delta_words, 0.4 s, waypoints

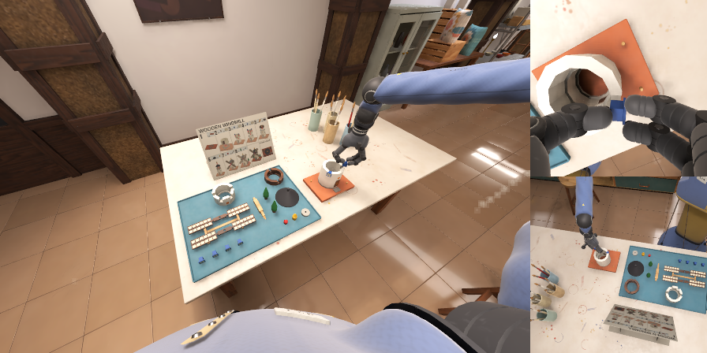R 406 613 661, 0 100 0, 100 0 -6, 11, tips 0 -18 159, 15 15 160, -15 15 160. Base. Head -3 47. Camera 783, 0 74 68, 100 0 0

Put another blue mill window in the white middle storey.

R down 4 away 3 tipnear 1 close 11t500506497i500496498m500495498 B500500500 E501500
